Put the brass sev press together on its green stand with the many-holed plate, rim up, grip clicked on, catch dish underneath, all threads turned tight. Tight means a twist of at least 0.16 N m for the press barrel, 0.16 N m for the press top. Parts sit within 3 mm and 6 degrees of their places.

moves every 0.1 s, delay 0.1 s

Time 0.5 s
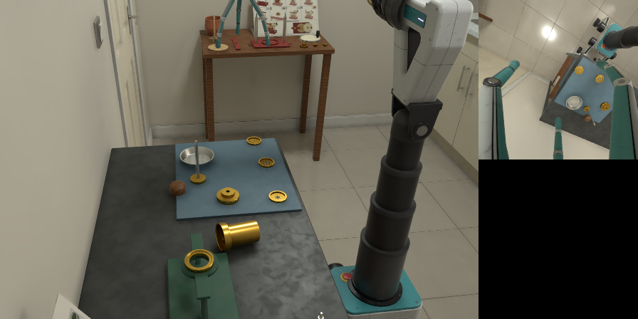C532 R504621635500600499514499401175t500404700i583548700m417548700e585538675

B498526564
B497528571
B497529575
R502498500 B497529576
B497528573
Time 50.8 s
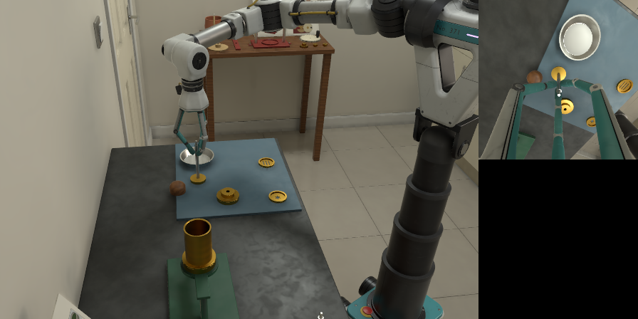C532 R472677545500600499600500509007t500491700i510506700m492505700e531591611

Ri487493495
R502493499501499500500
R502485498
R502477493500497500500i487492495
R503472484499493500500
R504468472498489500500t500510497i486491494m514494495
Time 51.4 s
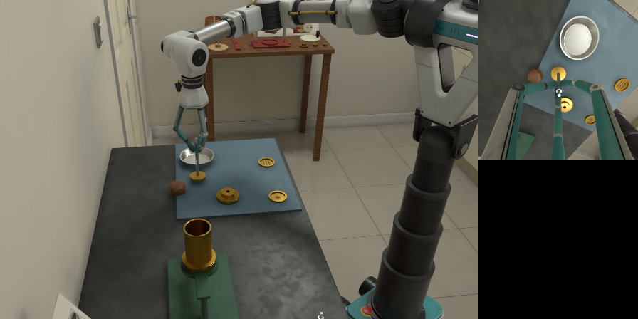C532 R472673544500600500599500511005t500492699i509505700m493504699e530591611

R505465459498485500500t500511496i484490493m515493494
R506462449498482501500t500513495i482489492m517492493
R507460443497479501500
R508459440497478501500
R508460439497478501500
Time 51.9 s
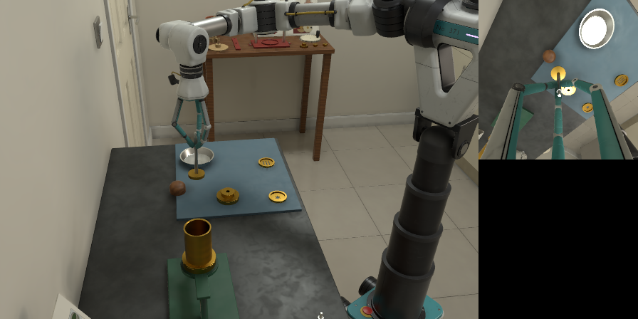C532 R473660527500600497594501533005t500492699i509505700m493504699e525591603

R508461438497478501500
R508462437497478501500
R508462436497478501500
R508463436497478501500
R508464436497478502500
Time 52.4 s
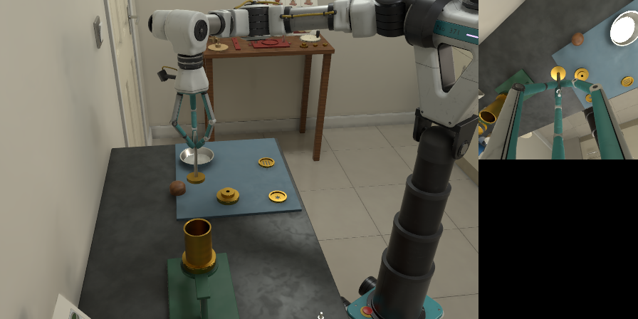C532 R476645501501600493580504560005t500492699i509505700m493504699e517591585

R508465435497478502500
R508466435496478503500
R509466434496478503500
R509468434496478503500
R509469433497479503500
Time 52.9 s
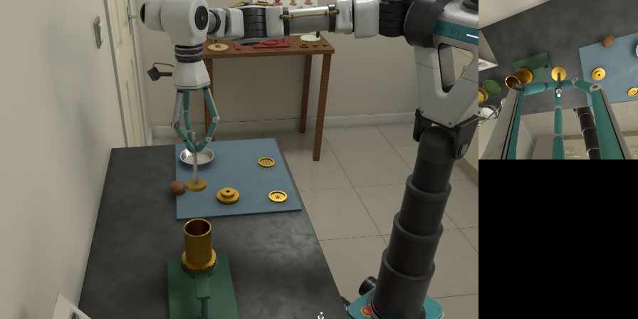C532 R478632475501599489558508581005t500492699i509505700m493504699e512587563

R508472433497479503500
R508475432496479503500
R508481434496479503500
R508489439496481503500
R507498450497484503500
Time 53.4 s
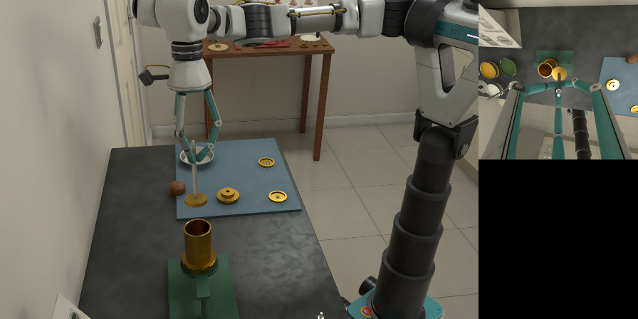C532 R480624451502599485535513593005t500492699i509505700m493504699e513580539

R506508465498487503500
R504511480498491503500
hold
hold
hold
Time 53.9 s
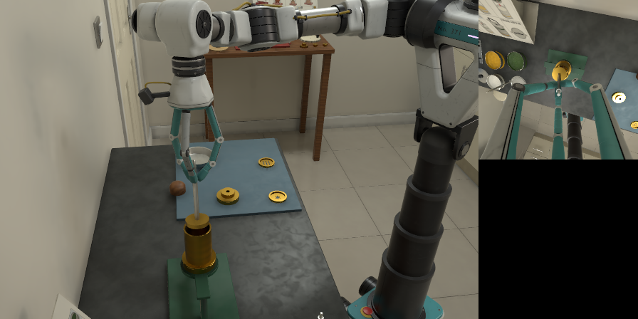C532 R481626437502599483518516597005t500492699i509505700m493504699e515579528

hold
R502499500t500511496m518492492
R502500501
R502503502
R502504502
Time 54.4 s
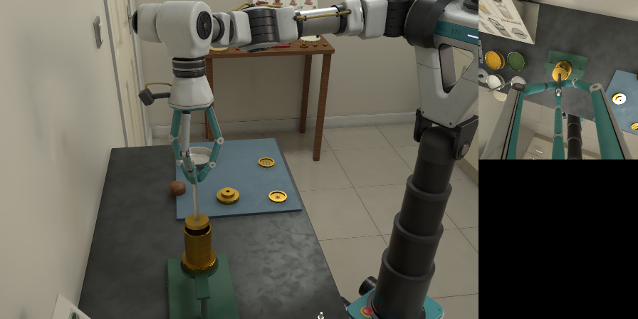C532 R481627437501598483517517597005t500492699i509505700m493504699e515579528

R502505502
R502505501
R502506500
R502506500
R502506500
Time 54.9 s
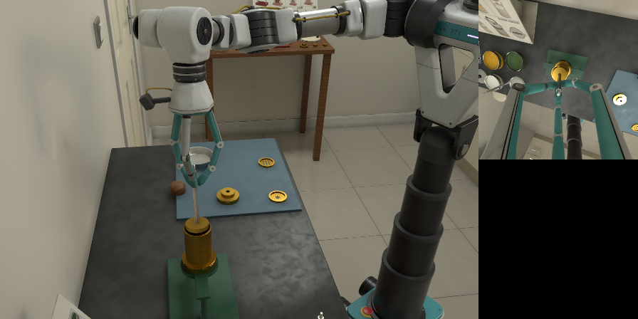C532 R481629437501598483517517597005t500492699i509505700m493504699e515581529

hold
R502501500
hold
hold
hold
R503510496504500500500
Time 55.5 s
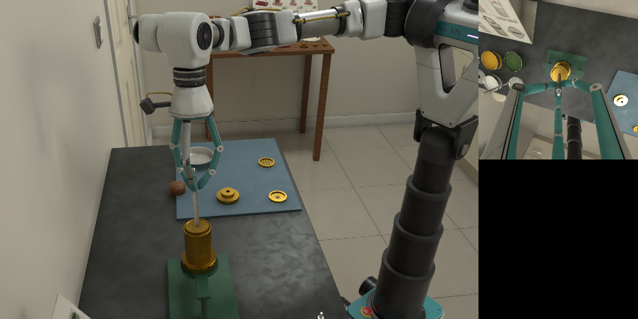C532 R481631437501598483517517597005t500492699i509505700m493504699e515582529

R503523492509500500500
R504536487514500501500
R504542485515500502500
R503540489511500502500
R503533495
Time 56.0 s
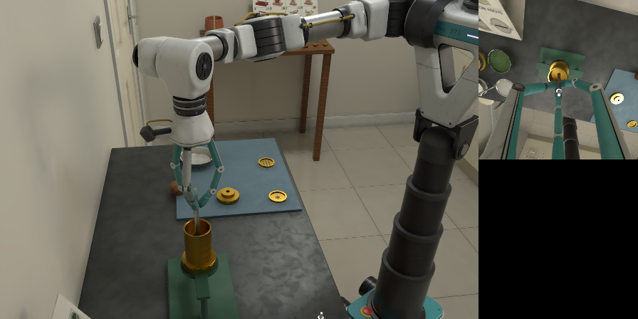C532 R482641435501600494517505598005t500492699i509505700m493504699e519582519

R502521499i481490491
R502511501t500508497i485492494m513494495
R501504501t500503499i495497498m504498498
R502501501t500499500i501500500m499500500
Rt500499500m499501500
